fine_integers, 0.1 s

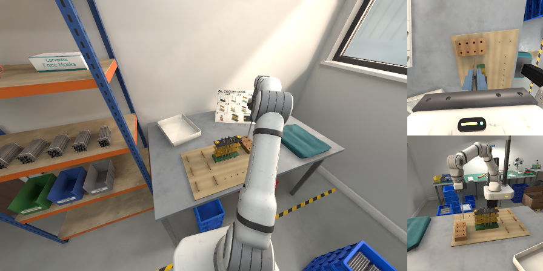R 639 -323 1094, 0 -1 -100, -99 -13 0, 7. Base. Camera 7 131 1559, 75 -17 -64, -22 -98 0
63890,-32305,109406,23553,-20705,48,739,0,0,0

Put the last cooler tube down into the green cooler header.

63452,-29338,113578,23552,-20697,0,0,-5,1,0
